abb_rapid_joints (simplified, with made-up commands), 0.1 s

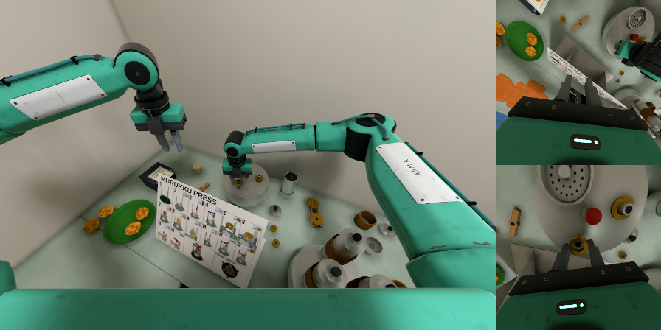R joints 87 10 -106 86 88 -73 78, 570 41 147, -1 0 -100, -2 -100 0, 36. L joints 100 50 -83 116 103 -101 71, 500 218 404, 0 0 -100, 6 -100 0, 27. Torso joints 710. Base. Head 0 47. Camera 136 2 721, 68 0 -73, 0 -100 0
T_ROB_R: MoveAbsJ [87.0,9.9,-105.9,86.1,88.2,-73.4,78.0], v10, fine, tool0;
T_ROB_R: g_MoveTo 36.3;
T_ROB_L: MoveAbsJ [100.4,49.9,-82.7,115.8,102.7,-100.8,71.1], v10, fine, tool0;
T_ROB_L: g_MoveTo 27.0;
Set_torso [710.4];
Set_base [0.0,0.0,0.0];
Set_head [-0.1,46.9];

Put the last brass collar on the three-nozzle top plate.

T_ROB_R: MoveAbsJ [86.6,9.9,-106.1,85.8,87.9,-73.2,78.0], v30, fine, tool0;
T_ROB_R: g_MoveTo 26.3;
Set_base [-0.1,-0.1,0.0];
